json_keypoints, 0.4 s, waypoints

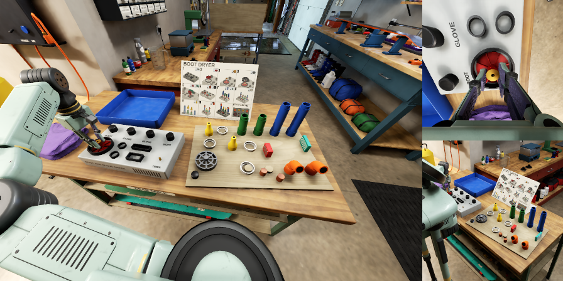R 557 538 101, 0 0 -100, -99 15 0, 23. Base. Camera 235 13 518, 69 11 -72, 16 -99 0
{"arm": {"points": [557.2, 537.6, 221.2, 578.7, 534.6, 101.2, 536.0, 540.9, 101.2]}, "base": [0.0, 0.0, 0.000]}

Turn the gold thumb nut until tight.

{"arm": {"points": [557.5, 536.4, 220.1, 571.3, 520.7, 100.2, 544.3, 552.3, 100.1]}, "base": [-0.1, -0.1, 0.000]}
